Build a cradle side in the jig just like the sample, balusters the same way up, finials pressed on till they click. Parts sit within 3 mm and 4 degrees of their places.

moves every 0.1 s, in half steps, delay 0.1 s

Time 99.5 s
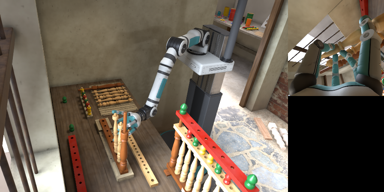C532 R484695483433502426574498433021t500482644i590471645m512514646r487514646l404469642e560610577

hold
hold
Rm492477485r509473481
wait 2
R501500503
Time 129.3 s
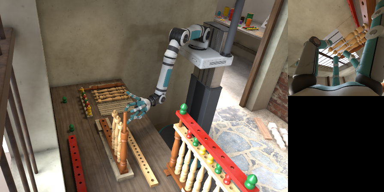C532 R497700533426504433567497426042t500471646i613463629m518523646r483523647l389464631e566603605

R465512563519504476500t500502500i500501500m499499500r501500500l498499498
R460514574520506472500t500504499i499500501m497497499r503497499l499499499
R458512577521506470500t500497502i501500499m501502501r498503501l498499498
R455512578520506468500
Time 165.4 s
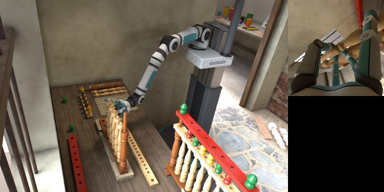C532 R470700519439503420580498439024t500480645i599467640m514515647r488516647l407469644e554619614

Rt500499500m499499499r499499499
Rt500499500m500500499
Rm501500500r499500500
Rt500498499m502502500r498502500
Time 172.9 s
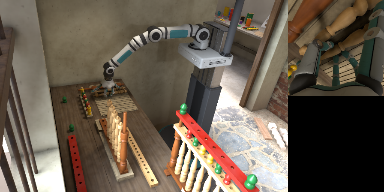C532 R448742649492598519538521410030t500478647i611464631m514519647r486519647l390465632e531617655

Rt500500499m499498500r501499499
Rt500515492i500500499m495492494r507490493l499499499
Rt500527482i498501502m490484487r512482486l501500501
Rt500534476i495502504m485478482r516476481l505501504
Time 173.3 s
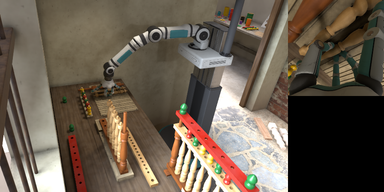C532 R448742649492598519538521410023t500480647i609464632m511516646r489516646l390464632e531617655

Rt500533475i494502505m487477483l507502506
Ri494502505r513475482l507502505
Ri494502505m490477484l506502504
Rt500532477i496501503m490476484r511474482l505502503
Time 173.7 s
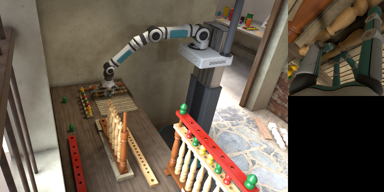C532 R448742649492598519538521410021t500481646i603466638m508516645r492517646l398467638e531617655

Rl506502504
R502494501m491476484r511473482l507502504
R503486499
R503470495t500532476r510473481l504501502
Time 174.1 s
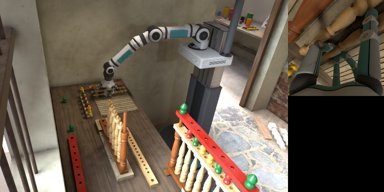C532 R448741649492598519538521410021t500481646i600467640m508516645r491516646l405469642e531617655

R505450489500498500500m492475484l504501502
R510442469496494505500
R515448441489490514500r509472482l503501501
R520454418483486521500
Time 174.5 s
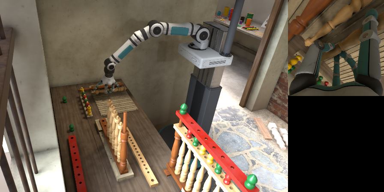C532 R449732643488598516540520410021t500481646i600467640m509516645r491516645l409470644e532607654

R523454407480484523500
R524454405477486524500m493475484r508472482
R525452408476486526500
R526452410476486526500
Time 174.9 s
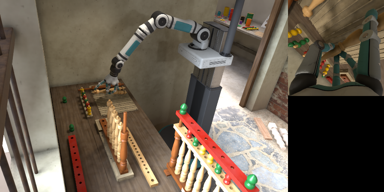C532 R453722622469595499546514412021t500481646i600467640m509516645r491516646l411471645e537590648

R526450410474486525500m494475485r507472482
R526452410474486525500
R526452410474486525500
R528456409474488525500m495475485r506472482
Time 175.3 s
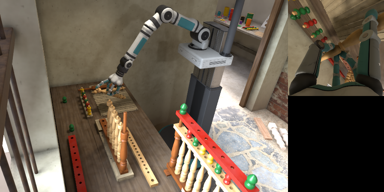C532 R457712602453585479553509416021t500481646i600467640m509516645r491516645l411471645e544579643

R529458408474488525500
R527462408474488525500
R524464409473486527500m496475486
R521470410473486524500
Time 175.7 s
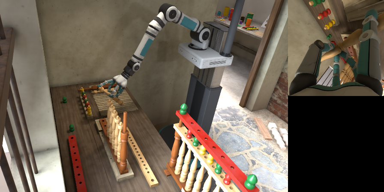C532 R462703581440569460559504420021t500481646i600467640m509516645r491516645l411471645e549575637

R517472410471488524500m497475486r505472483
R514476411471490524500
R513478413472490526500
R513482418472490526500
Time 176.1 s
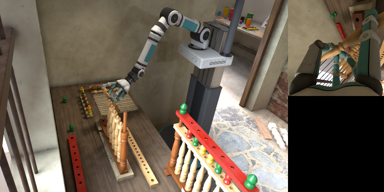C532 R465697561433547442565500424021t500481646i600467640m509515645r491516645l411471645e551580629

R510484420473490524500m498475486r504471483
R507486426471490524500
R505486429470492525500
R502492436473492523500
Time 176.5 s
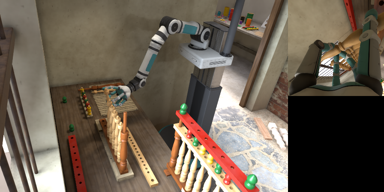C532 R467693543432521430571497430021t500481646i600467640m509515645r491515645l411471645e551591622

R497496447478494518500m499475486r503471483
R494502462485496513500
R491508478
R491506491497500501500m500475487r502471483
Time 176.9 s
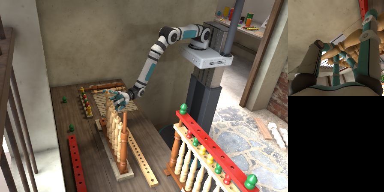C532 R466693531433503426574497433021t500480646i600467640m509515645r490515645l411471645e552606617

R496502498
hold
hold
Rm501475488r501471484
hold
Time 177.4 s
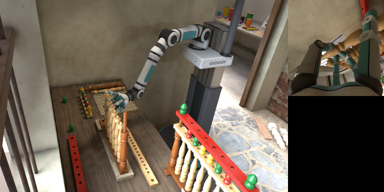C532 R465694530433503426574496433021t500480646i600467640m509515645r490515645l411471645e552610617

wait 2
Rt500534475m502475488r500471484
hold
R500496504
hold
Rm503475488r499471484
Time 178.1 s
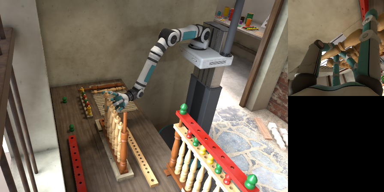C532 R464694530433503426574496433021t500480646i600467640m509515645r490515645l411471645e552609617

hold
R501496503
hold
R500498504m504475488
R501500507
R501500507
R502500505
R500500504t500534474m505475488r498471484
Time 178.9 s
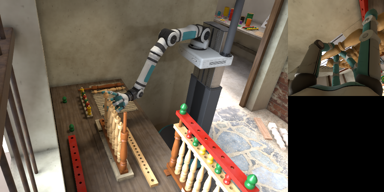C532 R464694531433503426574496433021t500480646i600467640m510515645r490515645l411471645e551610617

R500502504
R501504503
R503508504
R503508504
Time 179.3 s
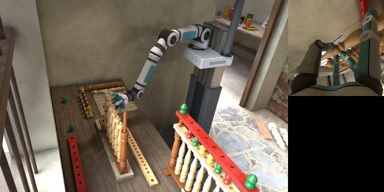C532 R464695531433503426574496433021t500480646i600467640m510515645r490515645l411471645e551611617

R501506503
R501504503m506475488r497471485
hold
hold
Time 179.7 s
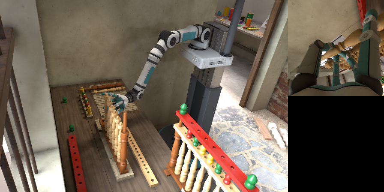C532 R464698531433503426574496433021t500480646i600467640m510514645r490515645l411471645e551613617

R501498503
hold
hold
hold
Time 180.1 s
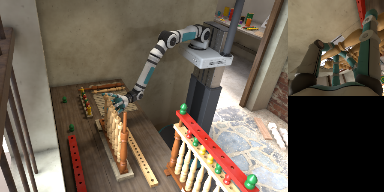C532 R464698531433503426574496433021t500480646i600467640m510514645r490515645l411471645e551613617

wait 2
R502502501501500503500t500531479i499501500m508479492r495476489l501501501
R504506500503500504500t500527483m508482494r495479492
R505506498503500504500t500524486i499500500m507484495r496482493
R504502500t500518490i498501501m500491496r501489495
Rt500506497i499500501m500496498r500495498
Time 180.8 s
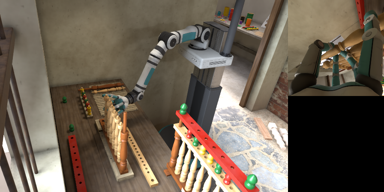C532 R465699531433503426574499433023t500479647i598468640m513515646r488515646l411471645e551614617

Rt500500499i501500500m499500500r501500500l499500500
Ri501500500
Rt500500499m500500499r500500499
Rm501500499r499500499
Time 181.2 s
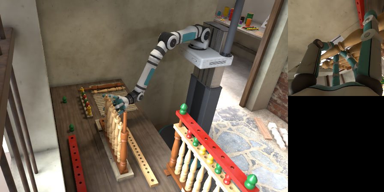C532 R465700531433503426574499433026t500477647i599468640m512516646r489516647l410471645e551615617

R501498503t500498499m502502499r498502499
Rt500494500i504498497m505506500r495507500l493497496
Rt500492500i506498495m506508501r494508501l485495491
Rt500495500i506498495m504506501l484494489
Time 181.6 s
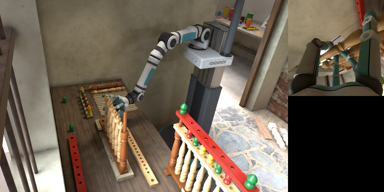C532 R465700531433503426574499433031t500474646i599468640m514518645r487518646l409471645e551615617

Rt500499500i507498494r498503501l486495490
Ri509497493
Rl494498494
Ri505498496l496499496
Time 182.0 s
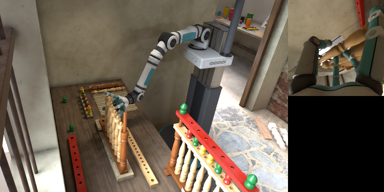C532 R465700531433503426574499433044t500470646i608465633m518524646r483524647l391464633e551615617

hold
hold
hold
R507496508
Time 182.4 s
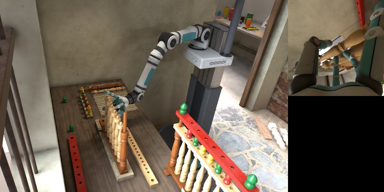C532 R465700531433503426574499433044t500470647i612463630m518524646r483524647l388464629e551615617

R515496519
R527494531
R536496544t500502500m499499500r501498500
R533500556504502495500t500502499i501500499r501498499
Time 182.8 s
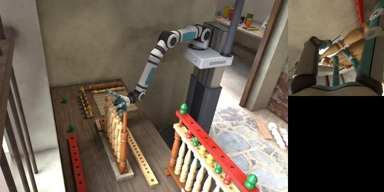C532 R468700534433503426574499433044t500470647i612464630m518524646r483524647l388464629e551612617

R522504564511504492500t500508497i499500501m496495498r505493497l502501502
R504510573518508486500t500501500i501500499m499499500r501499500l499500500
R491516582525510481500t500503499i501500499m498497499r502497499l501500501
R481518589527512477500t500497502i502499498m501501501r498502501l499500499
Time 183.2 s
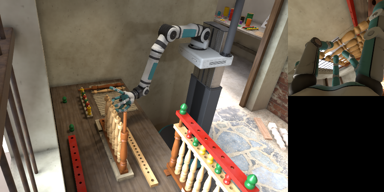C532 R473701547431513429572500430034t500475645i611464631m516521645r485520645l388464630e550601620

R480518592527514477500i503499497
R475518597527514477500
R472516598527514476500i502500498
R469514601527514476500
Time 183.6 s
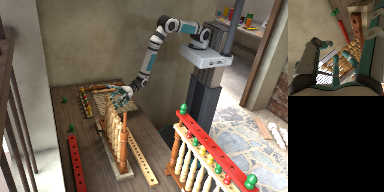C532 R468707567429537441565503424038t500473647i612464630m516522646r484522646l387464629e547590628

R469514601527516476500i502499498
R466516601526516475500
R464516601524514474500
R464516602524514474500i501500499
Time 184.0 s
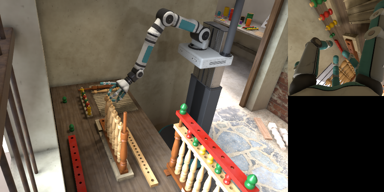C532 R462711589432560458557507418038t500473647i612463630m516522646r484522646l387464629e545582637

R464514601525514472500
R469516601523514471500
R470518599521514470500
R472520598519512469500
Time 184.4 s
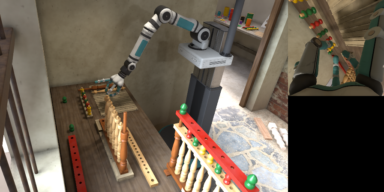C532 R454716611444579476550510414039t500473647i612464630m516522646r484522646l387464629e542580646

R473518596518512468500
R475514597517512466500
R478514596517512466500
R479514594515510465500
